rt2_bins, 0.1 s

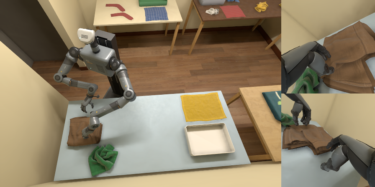R 464 32 82, 31 15 -94, 88 -42 22, 57, tips 17 10 124, 27 83 125, 6 84 124, -16 84 121. L 659 162 94, 1 -1 -100, -77 64 -1, 35, tips 17 -20 124, 26 -71 125, 6 -71 125, -15 -73 121. Base. Camera 720 690 1329, -43 -18 -88, -37 93 0

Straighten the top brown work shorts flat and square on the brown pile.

0 128 128 128 128 128 128 102 128 128 128 128 128 128 128 128 128 128 128 128 130 127 128 128 128 127 182 128 128 128 129 129 128 128 128 128 128 128 128 128 128 128
